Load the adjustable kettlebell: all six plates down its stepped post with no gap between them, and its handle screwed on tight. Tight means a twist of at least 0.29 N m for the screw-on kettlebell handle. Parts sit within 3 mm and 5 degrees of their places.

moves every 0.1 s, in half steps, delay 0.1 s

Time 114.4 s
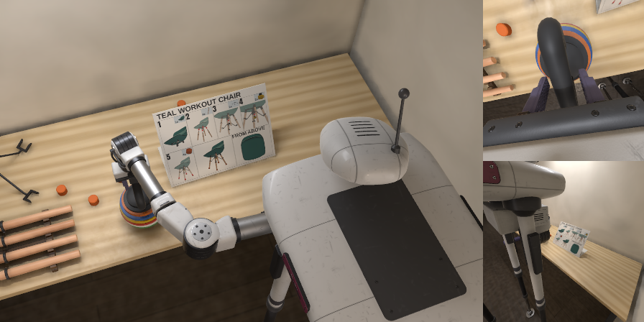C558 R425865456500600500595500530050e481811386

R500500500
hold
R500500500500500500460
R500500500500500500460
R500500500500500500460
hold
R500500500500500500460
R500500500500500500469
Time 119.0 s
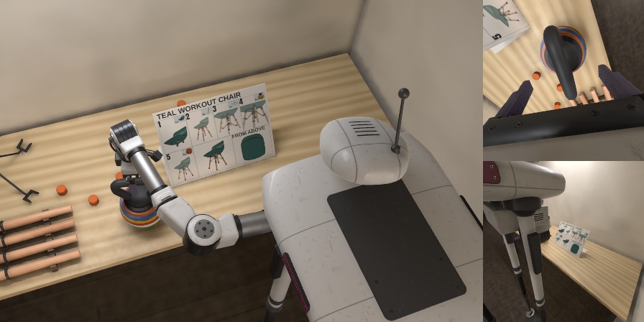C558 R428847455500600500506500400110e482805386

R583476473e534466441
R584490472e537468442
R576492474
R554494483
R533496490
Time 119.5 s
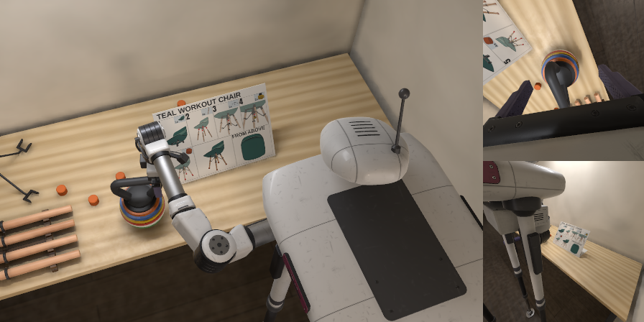C558 R448841448499600500506500400110e491798371

R517500496
hold
R500500500
hold
hold
hold
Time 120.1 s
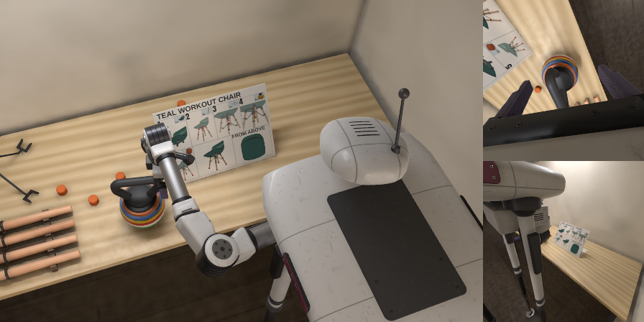C558 R451841447500600500506500400110e493797369

hold
R498502501
hold
hold
hold
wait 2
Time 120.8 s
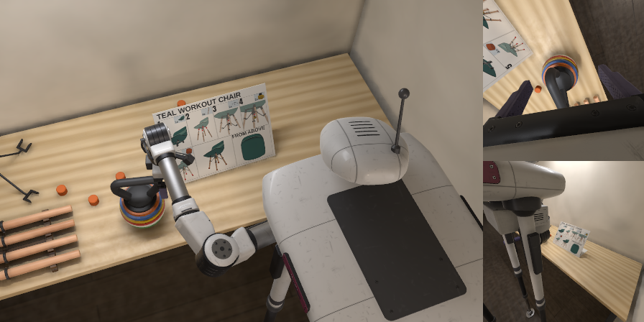C558 R451841448500600500506500400110e492797369

hold
hold
hold
hold
hold
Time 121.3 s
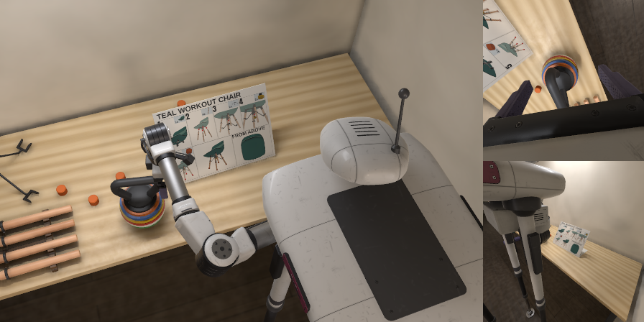C558 R451841448500600500506500400110e492797369

done
